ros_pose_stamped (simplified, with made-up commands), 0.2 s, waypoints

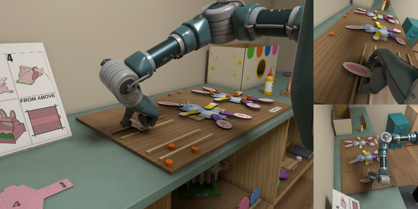R 566 -28 30, 43 -7 -90, -14 -99 0, 25, tips 16 19 106, 17 75 108, 6 44 74, -10 40 66, -22 39 59. Base. Camera 19 417 312, 69 -66 -30, -69 -72 1
pose: {position: {x: 0.5655, y: -0.0283, z: 0.0302}, orientation: {x: 0.972, y: -0.069, z: 0.222, w: 0.018}}
gripper: {position: 0.0251}
thumb: {thumb_x: 0.0162, thumb_y: 0.0191, thumb_z: 0.1063}
index: {index_x: 0.0167, index_y: 0.0745, index_z: 0.1077}
middle: {middle_x: 0.0064, middle_y: 0.0438, middle_z: 0.0739}
ring: {ring_x: -0.0097, ring_y: 0.0402, ring_z: 0.0657}
little: {little_x: -0.0215, little_y: 0.0393, little_z: 0.0590}
base: {forward: 0.0000, left: 0.0000, turn_left: 0.000}

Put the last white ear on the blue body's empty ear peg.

pose: {position: {x: 0.5658, y: -0.0289, z: 0.0252}, orientation: {x: 0.972, y: -0.068, z: 0.223, w: 0.019}}
thumb: {thumb_x: 0.0162, thumb_y: 0.0189, thumb_z: 0.1067}
index: {index_x: 0.0164, index_y: 0.0741, index_z: 0.1074}
middle: {middle_x: 0.0064, middle_y: 0.0438, middle_z: 0.0740}
little: {little_x: -0.0212, little_y: 0.0393, little_z: 0.0585}
base: {forward: 0.0000, left: -0.0001, turn_left: 0.000}
